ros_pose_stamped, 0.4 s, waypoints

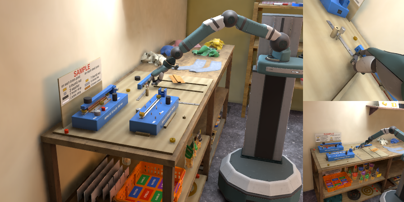R 324 -672 22, 0 0 -100, 35 -94 0, 0, tips 33 78 95, 29 110 121, 5 40 64. Base. Camera 2175 -100 701, -88 -29 -37, -32 95 1
pose: {position: {x: 0.3244, y: -0.6720, z: 0.0219}, orientation: {x: -0.984, y: -0.177, z: 0.001, w: 0.001}}
gripper: {position: 0.0000}
thumb: {thumb_x: 0.0326, thumb_y: 0.0779, thumb_z: 0.0946}
index: {index_x: 0.0287, index_y: 0.1101, index_z: 0.1213}
middle: {middle_x: 0.0051, middle_y: 0.0401, middle_z: 0.0639}
base: {forward: 0.0000, left: 0.0000, turn_left: 0.000}

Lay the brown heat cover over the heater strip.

pose: {position: {x: 0.3533, y: -0.6732, z: 0.0215}, orientation: {x: -0.980, y: -0.197, z: 0.000, w: 0.001}}
thumb: {thumb_x: 0.0330, thumb_y: 0.0775, thumb_z: 0.0943}
index: {index_x: 0.0282, index_y: 0.1102, index_z: 0.1213}
middle: {middle_x: 0.0050, middle_y: 0.0402, middle_z: 0.0647}
